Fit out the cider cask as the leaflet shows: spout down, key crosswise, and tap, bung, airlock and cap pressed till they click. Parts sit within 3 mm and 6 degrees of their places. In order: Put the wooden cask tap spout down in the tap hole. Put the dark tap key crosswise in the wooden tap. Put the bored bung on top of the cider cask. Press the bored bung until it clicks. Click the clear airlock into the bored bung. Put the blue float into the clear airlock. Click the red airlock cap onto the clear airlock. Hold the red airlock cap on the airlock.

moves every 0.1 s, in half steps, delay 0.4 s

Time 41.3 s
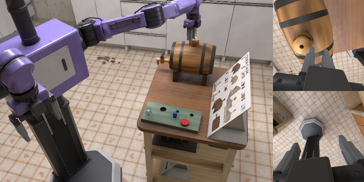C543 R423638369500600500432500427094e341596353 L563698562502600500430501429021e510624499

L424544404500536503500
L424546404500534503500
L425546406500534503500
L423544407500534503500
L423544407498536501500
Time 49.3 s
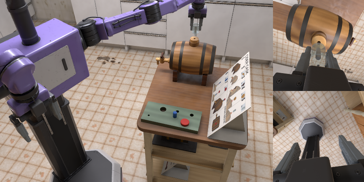C543 R423638369500600500432500427094e341596353 L573687575500600500401500517037e508630522

L500518500
L500518500
L500518500
L500518500
L500518500
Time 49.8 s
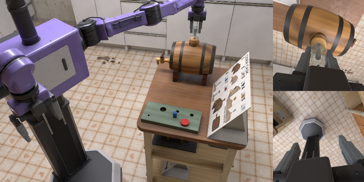C543 R423639369500600500432500427094e341596353 L573691575500600500401500517037e509632521

L500518500
L500518500
L500518500
L500522500
L500526500
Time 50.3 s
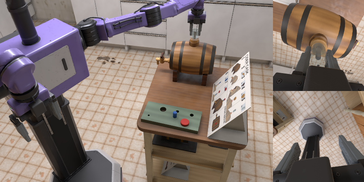C543 R423638369500600500432500427094e341596353 L573695575500600500401500517037e509634521

hold
hold
hold
L500514500
L500504500500500503514
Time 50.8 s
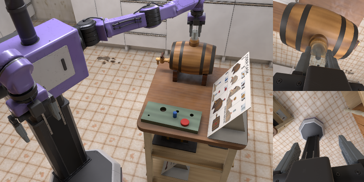C543 R422639369500600500432500427094e341596353 L573697575501600501401501517037e509635522

L500498500
L502494499
L499490498
L497488500
L497472500
L499454498
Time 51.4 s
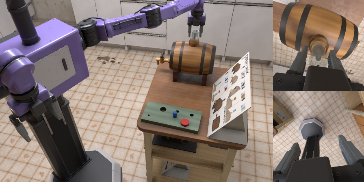C543 R423639369500600500432500427094e341596353 L573697575500600500401500517051e509635521

L492448481
L481458460
L464486430
L452518406500500500491
L443542393
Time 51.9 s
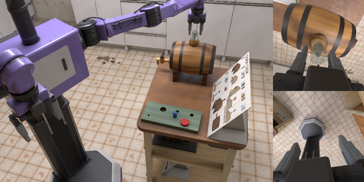C543 R423638369500600500432500427094e341596353 L573691575500600500401500517051e509631519

L442554392
L443558393
L443560393
L443560393
L443562393
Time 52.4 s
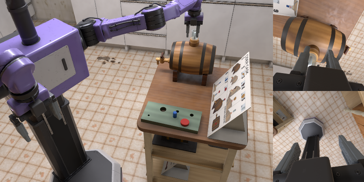C543 R423639369500600500432500427094e341596353 L564692558501600500401501517042e510625491

L443562393
L444564395
L444562398
L444564398
L444564398
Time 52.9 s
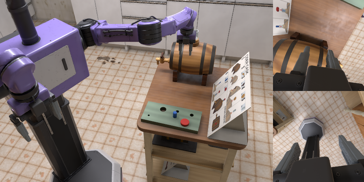C543 R423638369500600500432500427094e341596353 L552705534501600500401501517042e503628467

L446566398
L448566400e434522436
L446570401e443500452
L447572403e454480467
L449574406e469468481
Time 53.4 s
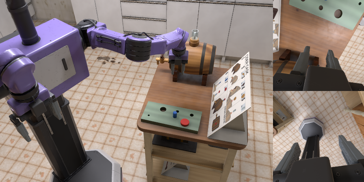C543 R423638369500600500432500427094e341596353 L539719511500600500401500517042e490633449

L454580412e485472493
L458584422e498478501
L470578441e517492513
L483564463e526502519
L494540485e521504515
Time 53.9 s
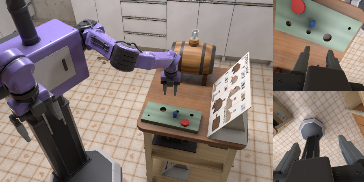C543 R423638369500600500432500427094e341596353 L528735490500600500401500517042e480630441

hold
hold
L500498500
hold
L504500499
